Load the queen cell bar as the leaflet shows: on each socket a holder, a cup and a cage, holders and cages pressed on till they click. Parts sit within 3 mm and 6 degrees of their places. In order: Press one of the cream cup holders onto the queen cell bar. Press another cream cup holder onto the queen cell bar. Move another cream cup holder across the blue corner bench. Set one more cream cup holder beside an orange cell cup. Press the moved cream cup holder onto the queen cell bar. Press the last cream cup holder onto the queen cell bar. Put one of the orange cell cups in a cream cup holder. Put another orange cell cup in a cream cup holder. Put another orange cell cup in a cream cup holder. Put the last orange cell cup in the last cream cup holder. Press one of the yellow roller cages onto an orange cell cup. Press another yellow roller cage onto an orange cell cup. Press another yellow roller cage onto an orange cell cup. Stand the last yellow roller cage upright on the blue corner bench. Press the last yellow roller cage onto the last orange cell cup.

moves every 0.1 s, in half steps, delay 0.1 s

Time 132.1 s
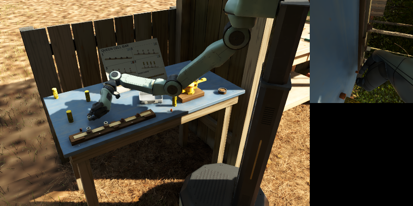C532 R410691521422549462542497409004t519540648i521572650m508555576r486551567e523660547

R501502499500498497500
hold
hold
R500510500
R500522500
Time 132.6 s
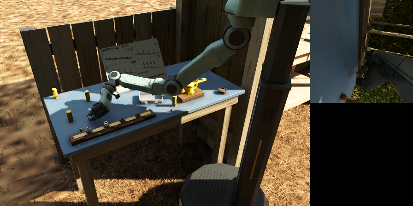C532 R411691521423550461543497410004t519540648i521572650m508555576r486551567e522659548

R500522500
R500514500
R500508500
R500506500
hold
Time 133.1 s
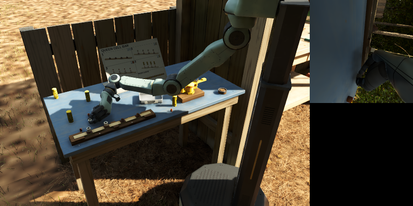C532 R411696521423550461543497410004t519540648i521572650m508555576r486551567e522659548

hold
hold
Rt501505499i501495498
Rt501500500i500499500
Rt500499500i500501500
hold
